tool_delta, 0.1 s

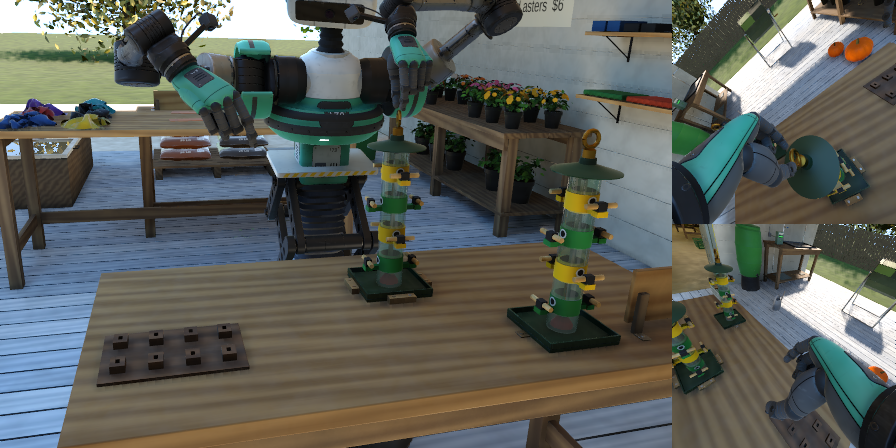R -165 182 1035, 31 90 29, 69 -1 -72, 45, tips 15 6 125, 15 88 126, 7 43 74, -10 40 66, -21 39 59. L 135 138 1239, -1 100 1, -25 -1 97, 12, tips 15 -28 125, 15 -65 125, 6 -44 74, -10 -40 66, -21 -39 59. Base. Camera 546, 1 31 95, 100 -3 0

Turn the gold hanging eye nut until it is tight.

R499500500500500500501t500500500i500500500m500500500r500500500l500501499 L499499502501499438501t500500500i500499500m500500500r500500500l500500500 B500500500
